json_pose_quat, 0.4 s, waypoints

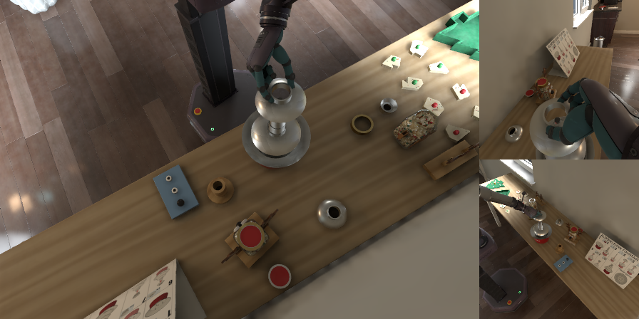R 553 -145 1200, 67 0 -74, -1 -100 0, 29, tips 16 16 124, 15 75 125, 6 45 63, -10 43 56, -22 42 50. Base. Camera 812 -409 1776, -30 15 -94, 60 80 -7
{"arm": {"position": [0.553, -0.145, 1.200], "rotation": [0.001, -0.933, 0.004, -0.359], "gripper": 0.029, "thumb": [0.016, 0.016, 0.124], "index": [0.015, 0.075, 0.125], "middle": [0.006, 0.045, 0.063], "ring": [-0.010, 0.043, 0.056], "little": [-0.022, 0.042, 0.050]}, "base": [0.000, 0.000, 0.000]}

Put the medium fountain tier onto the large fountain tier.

{"arm": {"position": [0.553, -0.145, 1.119], "rotation": [-0.002, -0.932, 0.003, -0.361], "gripper": 0.014, "thumb": [0.017, 0.038, 0.120], "index": [0.018, 0.052, 0.119]}}
